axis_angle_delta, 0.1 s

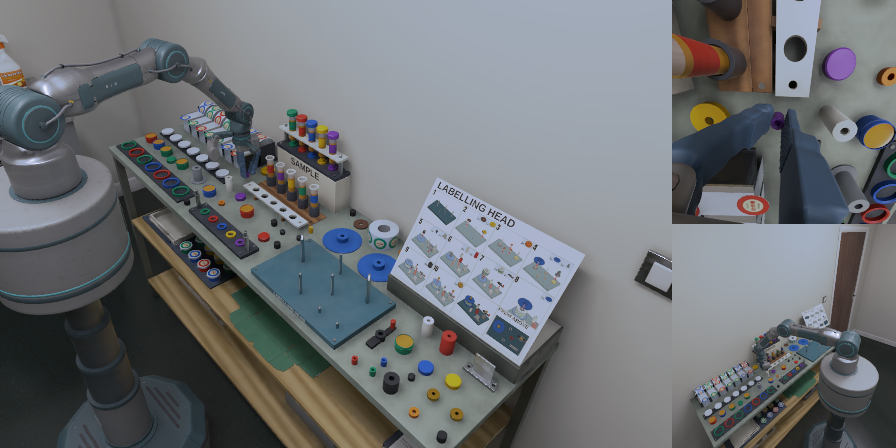R 703 155 906, 0 0 -100, -95 30 0, 15. Base. Camera -215 -1227 1902, 57 56 -60, 71 -70 2

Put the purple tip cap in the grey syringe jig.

position: -3.1 -3.6 3.6; rotation: -0.03 0.03 1.00 2.0; gripper: 1.2
